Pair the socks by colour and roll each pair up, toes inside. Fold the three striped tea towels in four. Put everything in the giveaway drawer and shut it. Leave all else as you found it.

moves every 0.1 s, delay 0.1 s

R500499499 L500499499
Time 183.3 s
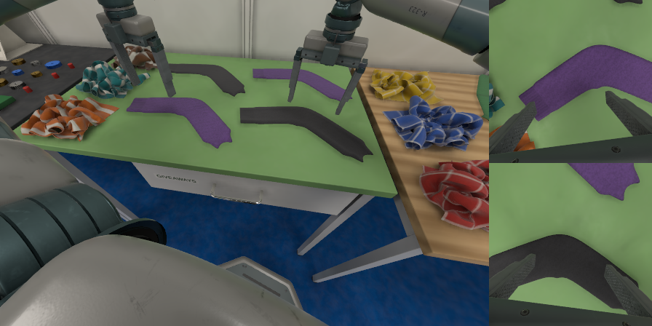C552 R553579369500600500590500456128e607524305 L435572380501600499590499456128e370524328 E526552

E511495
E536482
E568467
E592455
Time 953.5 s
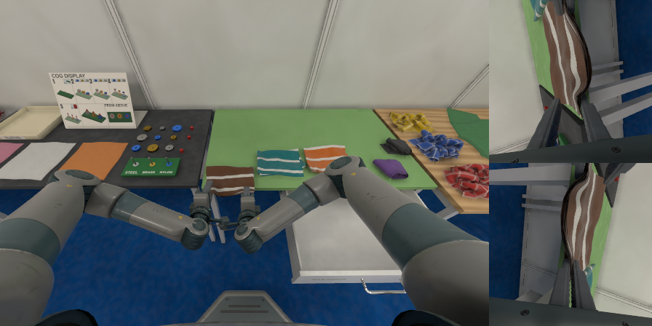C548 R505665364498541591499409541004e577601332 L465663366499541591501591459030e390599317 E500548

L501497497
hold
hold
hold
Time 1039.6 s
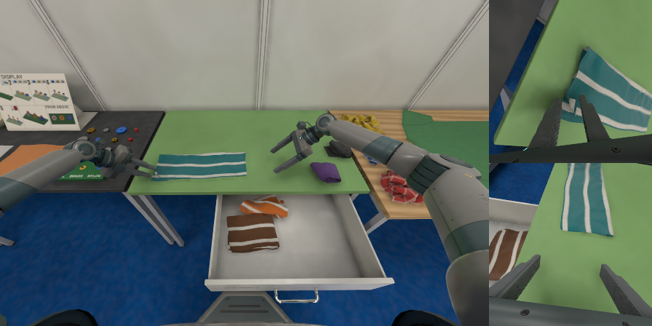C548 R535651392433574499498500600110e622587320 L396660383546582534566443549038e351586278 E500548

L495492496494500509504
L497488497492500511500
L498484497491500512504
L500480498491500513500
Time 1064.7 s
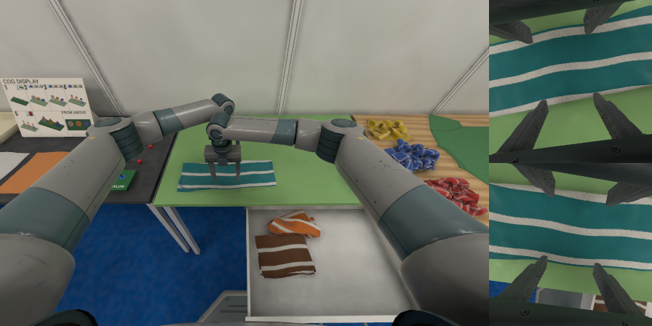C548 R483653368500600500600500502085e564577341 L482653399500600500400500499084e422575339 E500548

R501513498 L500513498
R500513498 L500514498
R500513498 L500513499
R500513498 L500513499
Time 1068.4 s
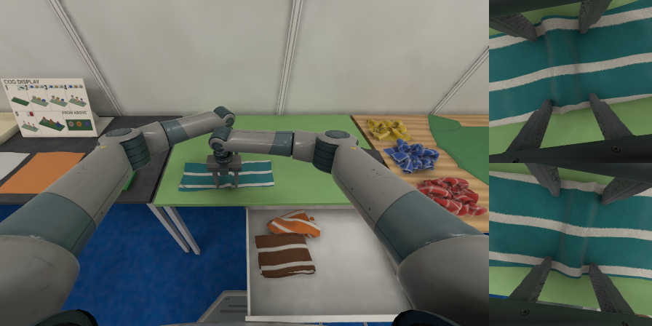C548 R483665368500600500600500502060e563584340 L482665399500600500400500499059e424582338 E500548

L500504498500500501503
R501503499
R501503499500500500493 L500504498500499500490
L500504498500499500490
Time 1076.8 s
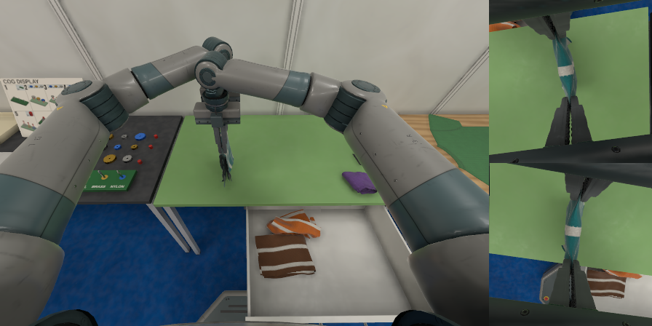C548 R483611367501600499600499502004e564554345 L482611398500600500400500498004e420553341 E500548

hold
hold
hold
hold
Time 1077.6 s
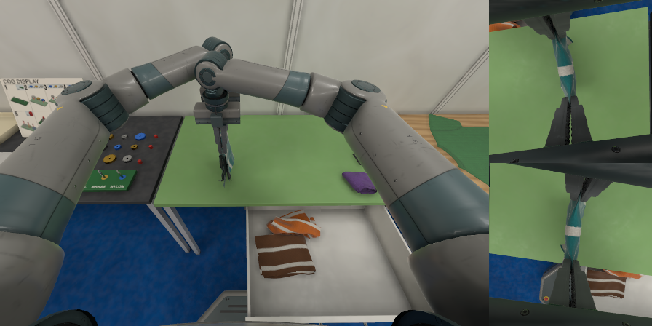C548 R483611367501600499600499502004e564554345 L482611398500600500400500498004e420553341 E500548

hold
hold
hold
hold
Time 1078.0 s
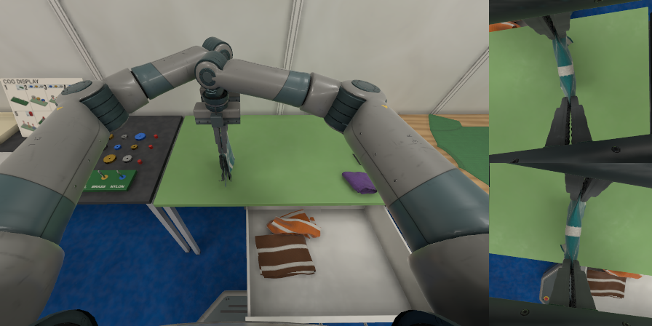C548 R483611367501600499600499502004e564554345 L482611398500600500400500498004e420553341 E500548

hold
hold
hold
hold
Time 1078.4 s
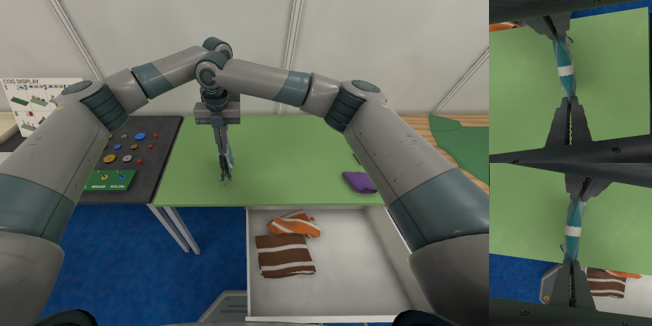C548 R483611367501600499600499502004e564554345 L482611398500600500400500498004e420553341 E500548

hold
hold
hold
B498497500
B494490500
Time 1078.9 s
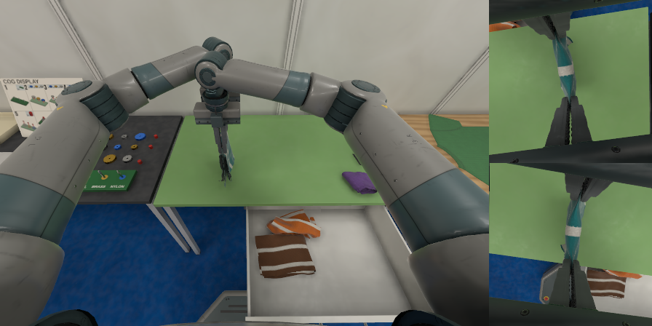C548 R483611367501600499600499502004e565554344 L482611398500600500400500498004e420553341 E500548

B487479500
B481469499
B476460499
L504497497501500501500 B472453499
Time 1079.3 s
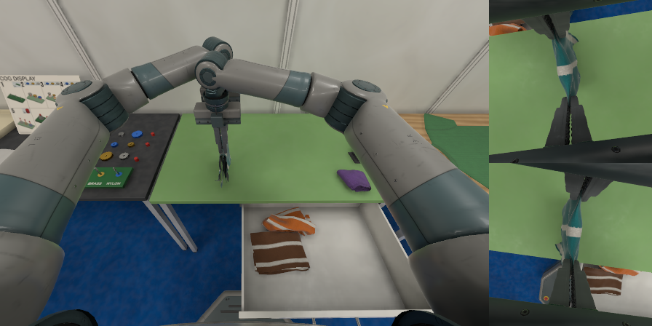C548 R484611367501600499600499502004e569554342 L483611397500600500400500498004e424553339 E500548

B468448499
B466445499
B466445499
B468446499
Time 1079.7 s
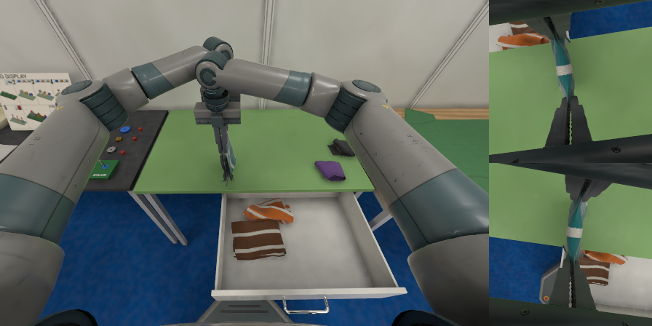C548 R484611367501600499600499502004e564554344 L482611398499600500400499498004e420553341 E500548

B470449499
B472454499
B476461499
B482470499
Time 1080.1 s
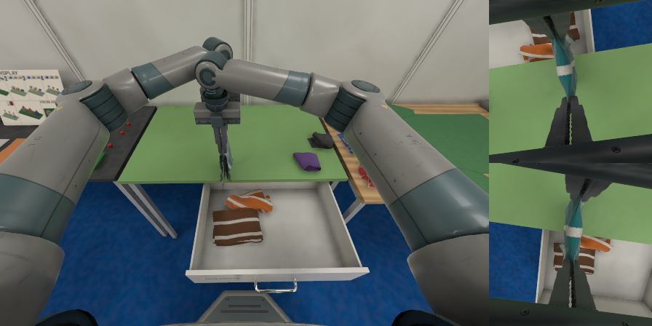C548 R483611367500600499600500502004e565554344 L482611398499600500400499498004e421553340 E500548

B488480499
B494491499
hold
hold
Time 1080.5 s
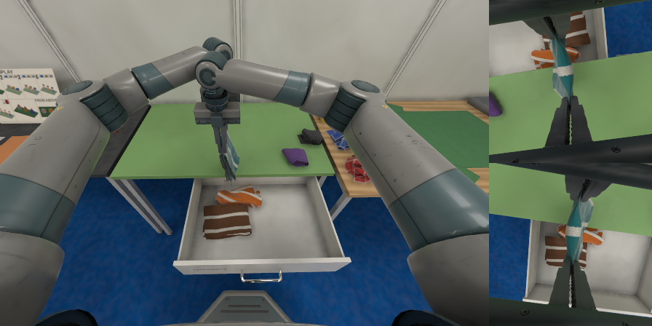C548 R483611368500600499600500502004e563554345 L482611399499600500400499498004e418553342 E500548

hold
hold
L503497497500500500500
L502498498
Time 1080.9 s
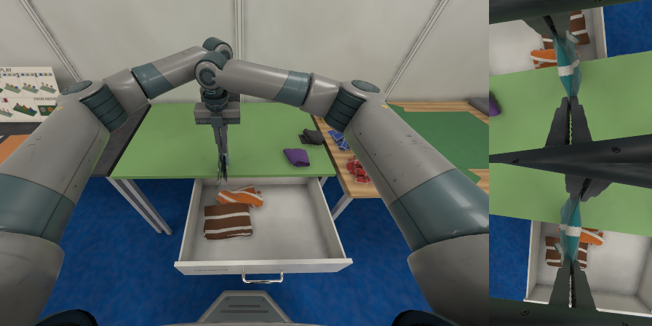C548 R484611367501600499600499502004e564554344 L482611398499600500400499498004e420553341 E500548

hold
hold
hold
hold
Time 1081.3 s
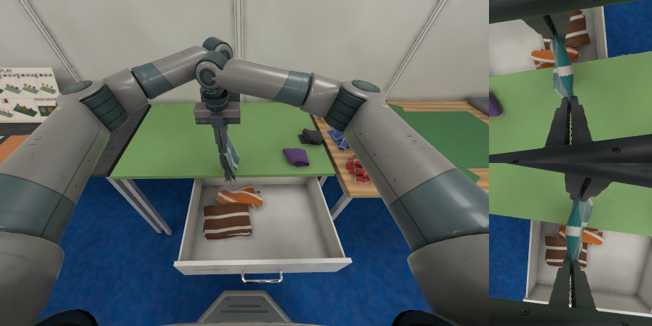C548 R483611367501600499600499502004e564554345 L482611398500600500400500498004e420553341 E500548

hold
hold
hold
hold
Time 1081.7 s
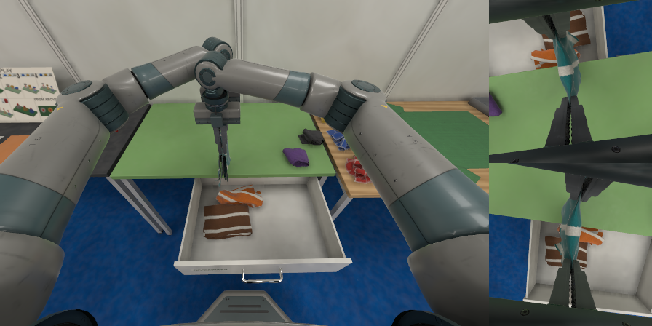C548 R483611367501600499600499502004e564554345 L482611398500600500400500498004e420553341 E500548

R490499488 L490499488
R479499478 L479499478
R470499469 L470499469
R467499466 L468499466
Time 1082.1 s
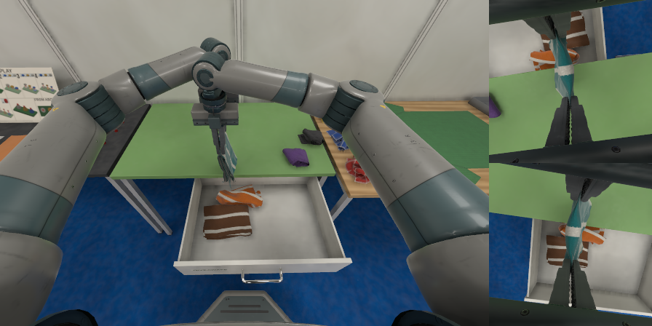C548 R480611363501600499600499502004e560554344 L478611394499600500400499498004e412554339 E500548

R468500465 L469499465
R471500466500499501500 L472500466
R474500467 L475500467499499500500
R476500468 L477500468
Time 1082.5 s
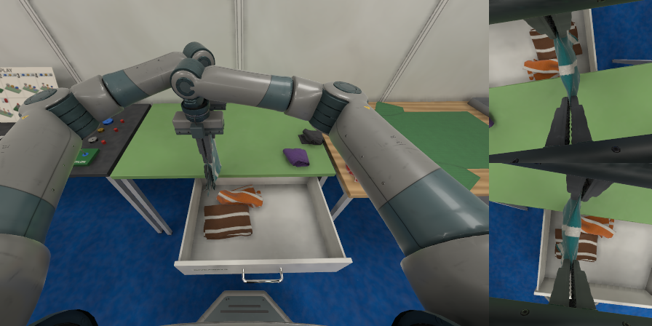C548 R470611353501600500600499502004e553555344 L469611384500600501400500498004e399556334 E500548

R479500469 L479500468
R481501468 L481500469
R484503468 L483503468e475502486
R485507467 L486507468
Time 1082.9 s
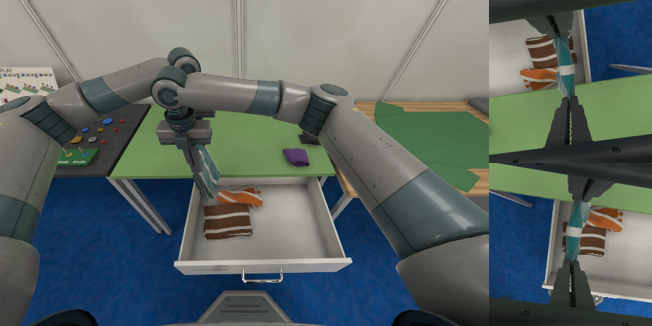C548 R463611343500600500600500503004e546556343 L462611374500600500400500497004e390557329 E500548

R487513467 L487513466
R488518466e487510497 L489518466
R489523468e486514496 L489523467
R491526471 L490525470
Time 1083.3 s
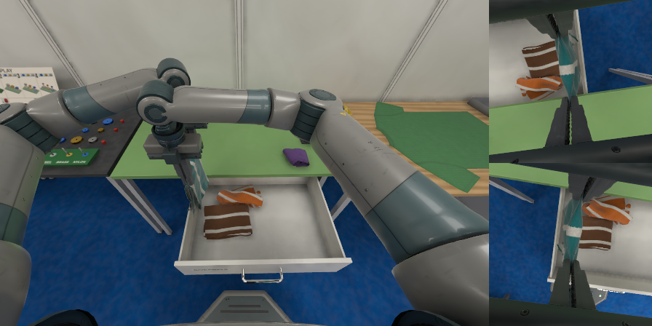C548 R459615334500600500600500503004e543558343 L458615365500600500400500497004e384559326 E500548

R492528475 L492527476
R494528481 L494528482
R496527488 L496527488
R497526493 L497526493
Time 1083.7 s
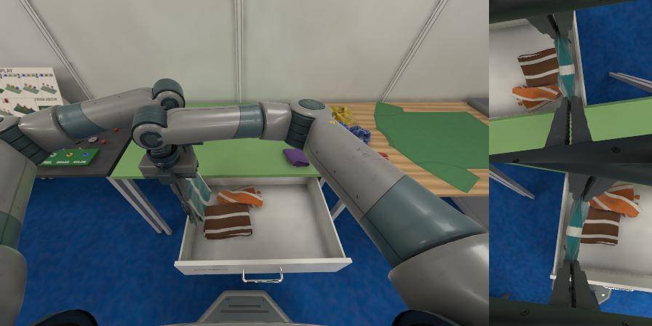C548 R456625326500600499600500503004e539565341 L455625357500600500400500497004e379565321 E500548

R497525496 L498526496
R498526497501500500500 L498526497
R498526498 L498526498
R498527498 L498526498
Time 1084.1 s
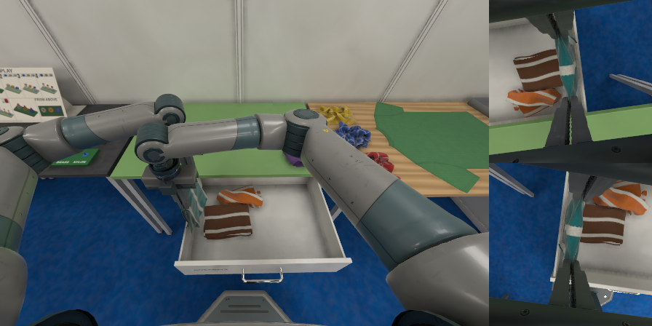C548 R455634325500600500600500503004e538571340 L454634356500600499400499497004e378570319 E500548

R499527498 L499527499
R499527499 L499528499501500500500
R500528499 L500528499
R500527499 L500527498
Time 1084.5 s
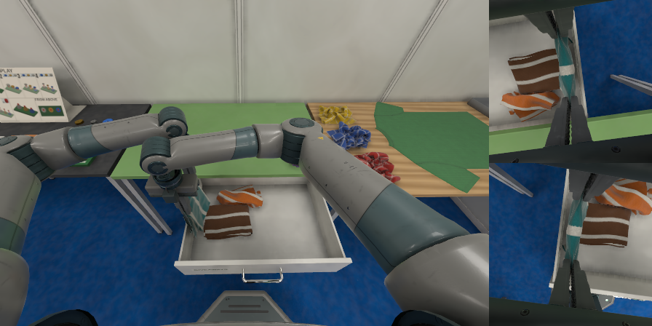C548 R454643325500600500600500503004e537576338 L453643356500600500400500497004e378575318 E500548

R501520499 L500519499
hold
L501503499
hold
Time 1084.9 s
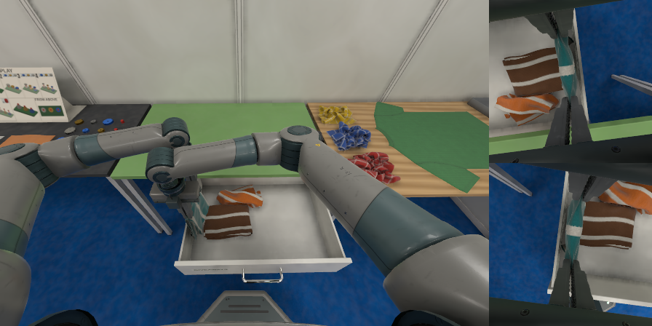C548 R454649325500600500600500503004e538579338 L453649356500600500400500497004e378577317 E500548

hold
hold
hold
hold
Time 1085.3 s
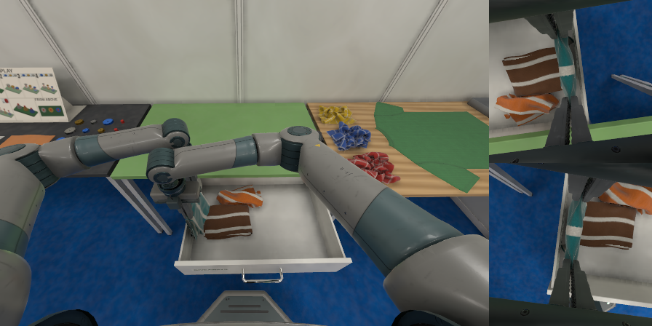C548 R454649325500600500600500503004e538579338 L453649356500600500400500497004e378577317 E500548

hold
hold
hold
hold
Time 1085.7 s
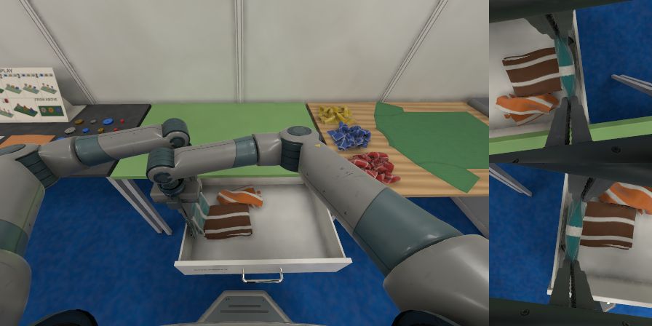C548 R454649325500600500600500503004e538579338 L453649356500600500400500497004e378577317 E500548

hold
R501505499 L502505499
R502511499e502503500 L502511500
R504516499e503507499 L504515500
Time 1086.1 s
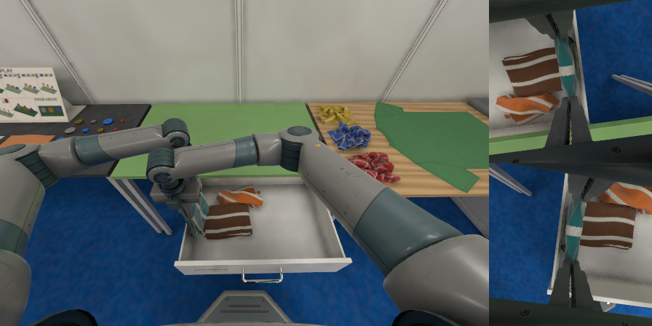C548 R454650325500600500600500503004e538580338 L453650356500600500400500497004e378578317 E500548

R505517499 L505516500
R506515499 L506515499500500499500
R506514499 L507514499
R507512499 L507512499
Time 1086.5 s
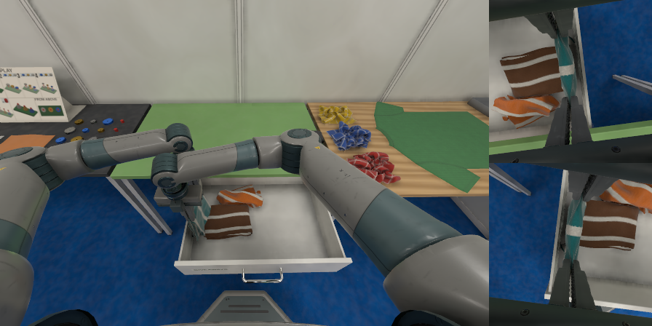C548 R455655325500600500600500502004e539582337 L454655356500600500400500497004e379581317 E500548

R507510499 L508510499
R508508499 L508508499
R509506499 L509506499
R511505499 L510505500
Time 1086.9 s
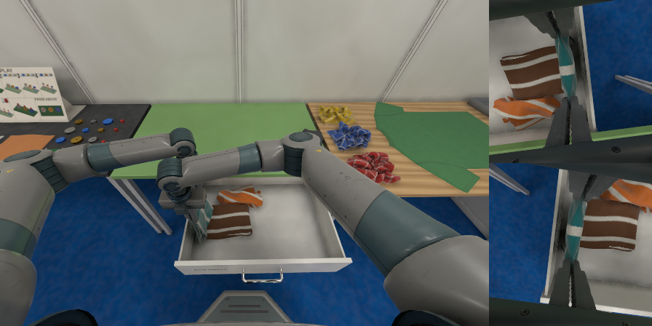C548 R457659325500600500600500503004e541584337 L456659356500600500400500497004e381583318 E500548

R512504499 L512504500
R513504500 L513503500
R514504500 L514503499
R515503500 L515502499
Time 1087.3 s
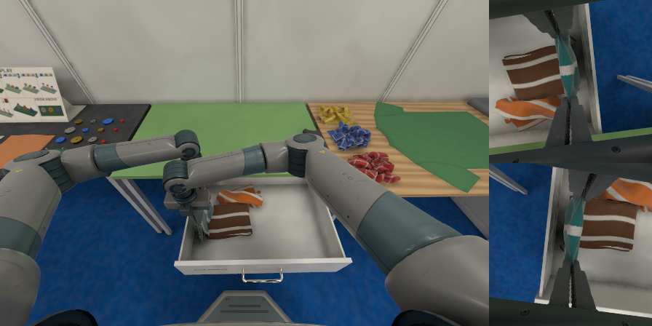C548 R461660325500600500600500503004e545585337 L460660356500600500400500497004e384584319 E500548

R516502499 L517502499
R517501499 L518501499
R518501499 L517501499
R513500499 L513500499
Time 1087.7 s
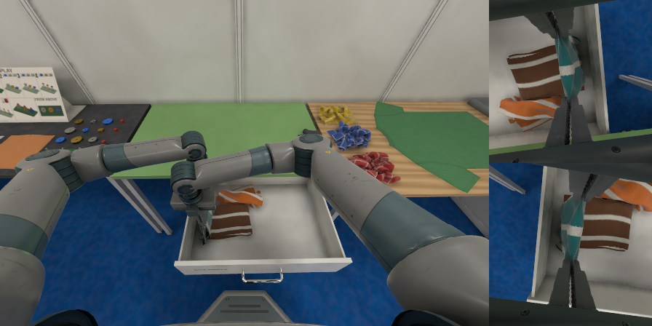C548 R465661325500600500600500503004e548586338 L464661356500600500400500497004e387585321 E500548

hold
hold
hold
R501499499
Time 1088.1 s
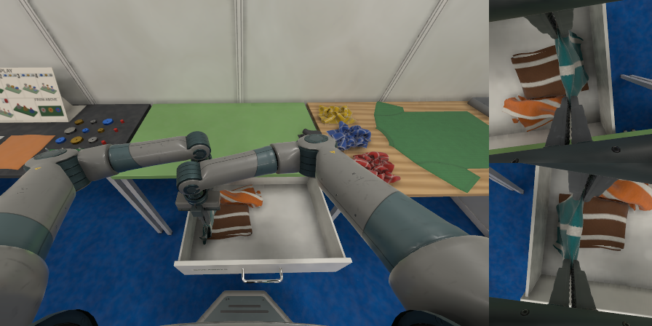C548 R468662325500600500600500503004e551586338 L467661356500600500400500497004e389586322 E500548

hold
hold
hold
R501499499
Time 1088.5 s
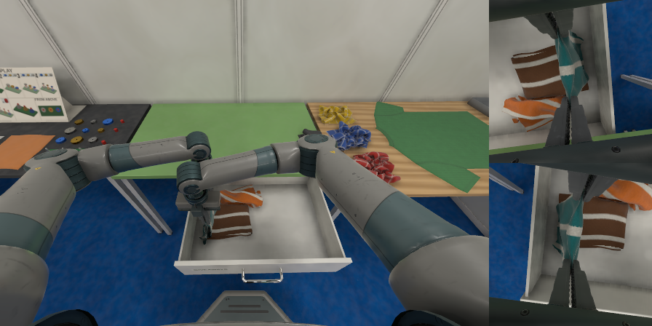C548 R468662325500600500600500503004e551586338 L467661356500600500400500497004e389586322 E500548

R502499499
hold
hold
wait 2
R507506499500500502500 L507506500500500502500e510501506
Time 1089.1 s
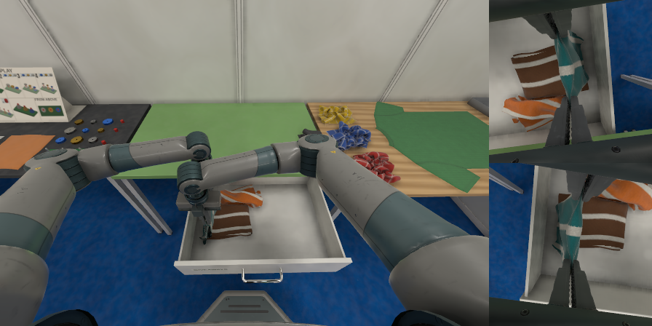C548 R468662325500600500600500503004e551586338 L467661356500600500400500497004e389586322 E500548

R513513500500500504500 L513513500500500503500
R518519500500500505500e528511498 L519519500500500505500
R521521500500500505500 L521520500500500505500
R520521499500500505500 L522521500500500505500
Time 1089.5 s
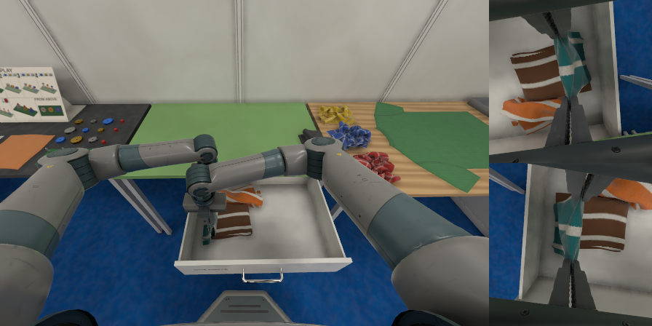C548 R472667325496600500600504503004e558589338 L471667356496600500400496497004e396588325 E500548

R520521499500500505500 L521521499500500505500
R521521499500500505500 L521521499500500505500
R521521499500500506500 L521521500501500505500
R522521500500500506500 L522521500501500505500
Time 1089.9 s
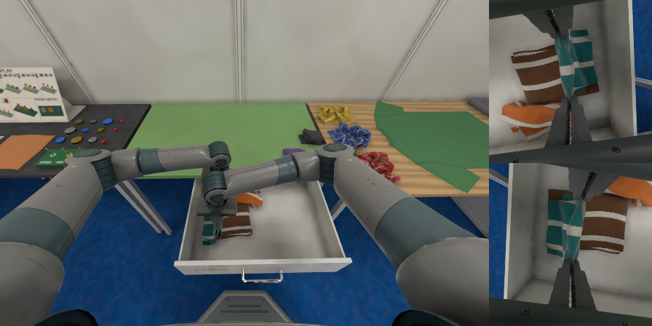C548 R479674325490600500599510503004e568594336 L478674357491600499400491497004e406592328 E500548

R522521500500500506500 L523520500501501505500
R522521499500500506500 L522520499500501506500
R522520499500500507500 L522520499500500508500
R523521499500500508500 L522520499500500509500
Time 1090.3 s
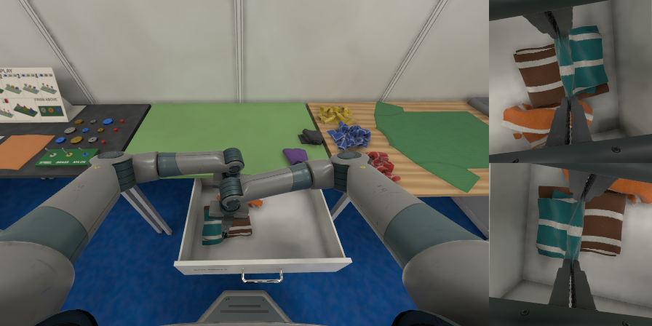C548 R485681326484599500599516503004e579599332 L485681357484599499401484498004e417596330 E500548

R523520500500500509500e541510485 L523520500500500509500
R524520499500500509500 L524520500501500509500
R524520500500500509500 L524520500501500509500
R523520499500500509500 L523520499501500509500
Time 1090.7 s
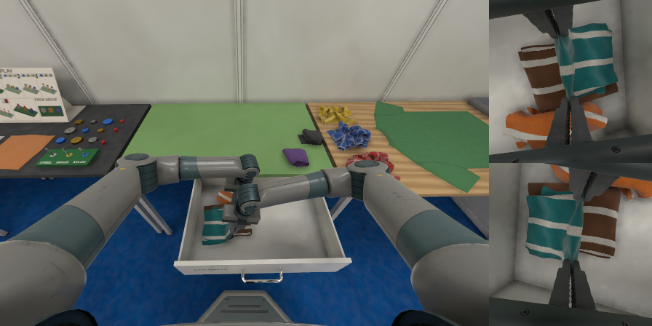C548 R492687326476597500597524503004e589601329 L491687357475597499403475498004e428599332 E500548

R522519499500500509500 L522519499500500508500
R520518500500500509500 L520517500500500508500
R519517500500500509500 L518516500500500508500
R517516500500500509500 L516516500501500509500
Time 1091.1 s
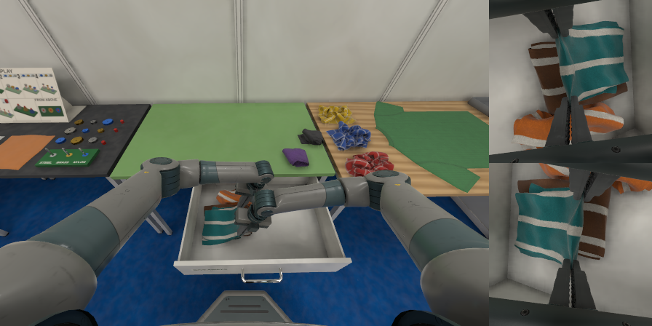C548 R499694326465594499594535503004e603605321 L498694357465594498406465498004e446603331 E500548

R515515499500500509500 L515515499501500509500
R513514499500500509500 L514514499501500509500
R512513499500500508500 L512512499500500508500
R510512499500500508500 L510511500500501508500
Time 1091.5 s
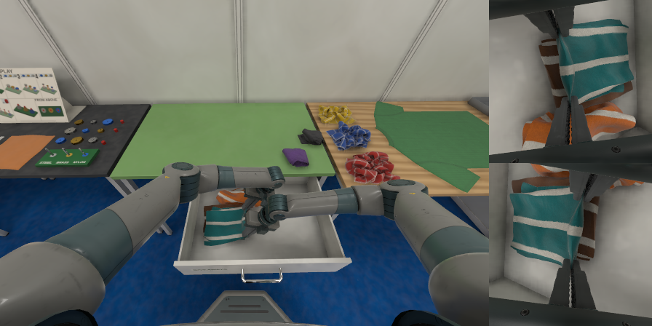C548 R503698326457590499590543503004e610607316 L503698357457590498410457497004e457605329 E500548

R509510500500500508500 L508510500500501508500
R506507499500500506500 L506507499
hold
hold
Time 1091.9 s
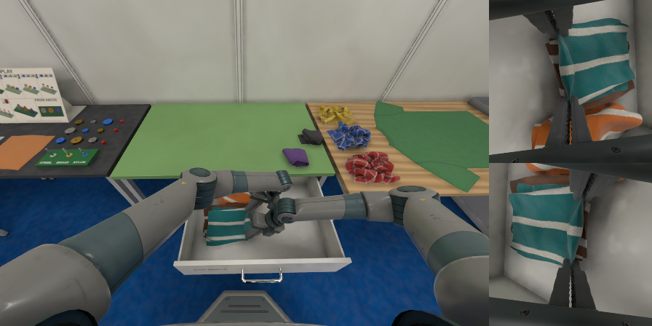C548 R506701326450586499586550503004e615608311 L505702357450587498413450498004e469607325 E500548

hold
hold
hold
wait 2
R498499499
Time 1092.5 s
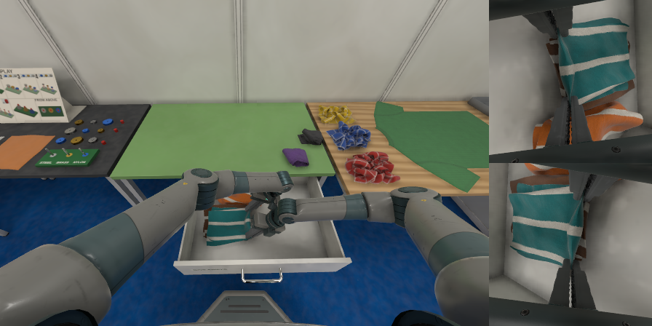C548 R506701326450586499586550503004e616608311 L506702357450587499413450498004e470607325 E500548

L498499499
hold
R498500499
hold
hold
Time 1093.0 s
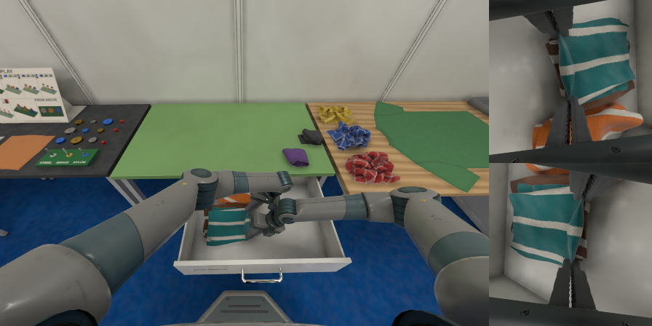C548 R506702326450586499586550503004e615608311 L505702357450587499413450498004e470607325 E500548

hold
hold
R496498500500500500510 L496498500500500500510
R493497500500500500517 L493497499500500500517
R492496500e494498506 L491495499
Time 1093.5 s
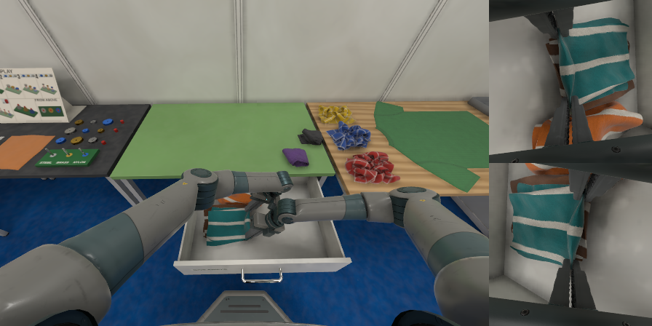C548 R506702326450586499586550503009e615608311 L505702357450587499413450498014e469607325 E500548

R493496499500500499510 L492495499500499500511
R495495499 L494495500
R497495499 L497495499
R501495499500500499500 L500495499501500500500
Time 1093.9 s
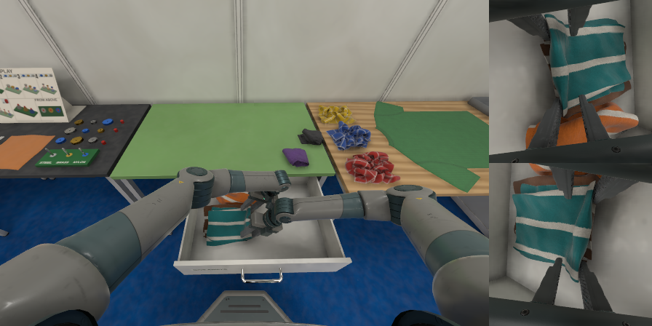C548 R504700326450587499587550503031e614608313 L503700357450587498413450498032e466606326 E500548

R505495499 L503495499501500499500
R509495499500500498500 L508495499500500498500
R513495499500500498503 L512494499500500498503
R516495499500500497500 L516494499500500498500
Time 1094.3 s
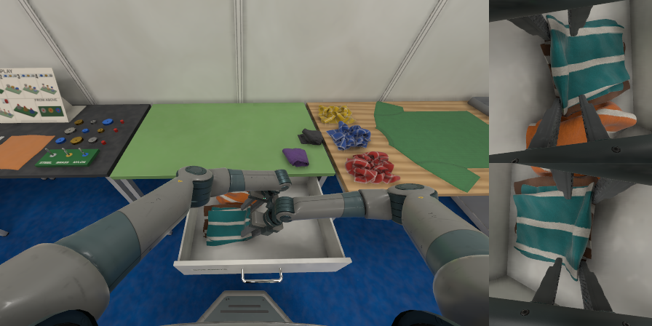C548 R505699326451587499587549503031e615606313 L504699357451587499413451497034e467605326 E500548

R517495499500500497504 L517494500500500498500
R515494500 L516494500500500497500
R513493500500500497505 L513493500500500497500
R510491500500500496500 L510492499500500495500
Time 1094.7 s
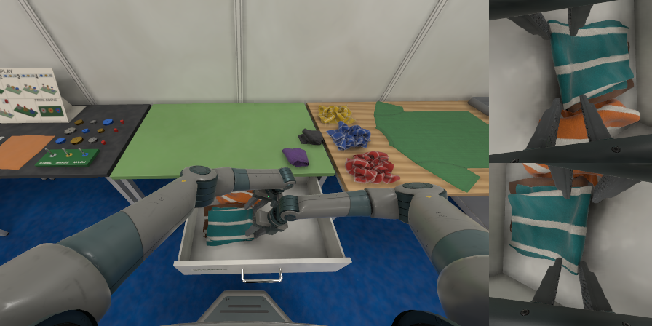C548 R510698327453589499588547502034e618604312 L509698358453588498412453497035e470605326 E500548

R508490499500500494500 L508490499501500494503
R506487499500500492500 L506487499501500492500
R505485499500500491500 L505484499500500491500
R505481500501500491500e492486515 L505481499500500491500e478490511
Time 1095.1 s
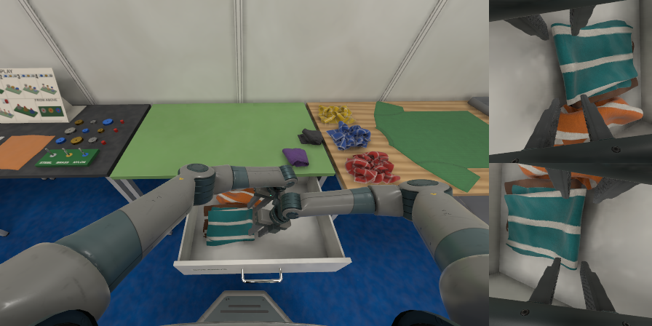C548 R513695327458591499591542502036e618602314 L512695358458591499409458497038e467604327 E500548

R505479499501500491503 L505479499500500491500
R505477499501500491500 L504476499500500491500
R503477499500500491500 L502476499500500492500
R502482499 L501482499500500494500
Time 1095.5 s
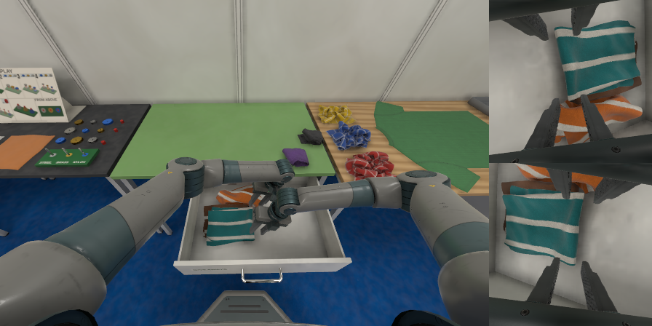C548 R515688327468595500595532503039e616597319 L514688358468595499405468497038e457600331 E500548

L500489499
hold
hold
hold
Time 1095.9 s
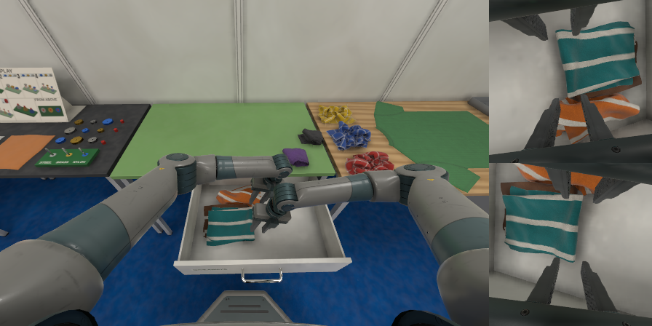C548 R516685327472596499596528503039e615595320 L515684358472596499404472497038e455599332 E500548

hold
hold
hold
R503497500 L495485498500499497500
R507495500 L490471497500498495500
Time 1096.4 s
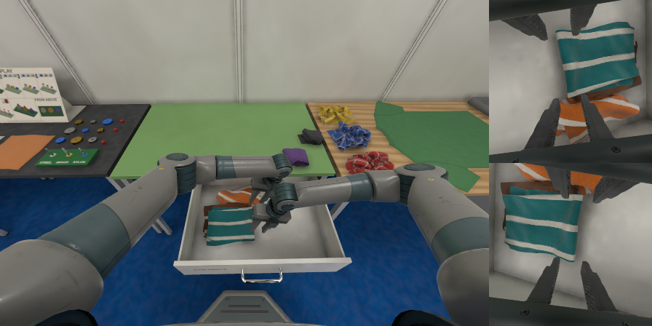C548 R516684327472596499596528503039e615595320 L514684357473596499404472497038e454598332 E500548

R510493500 L485459497501497493500
R510493499 L482456496501496492500
R511494499 L480457495501496492500
R511495499 L479459495500496492500
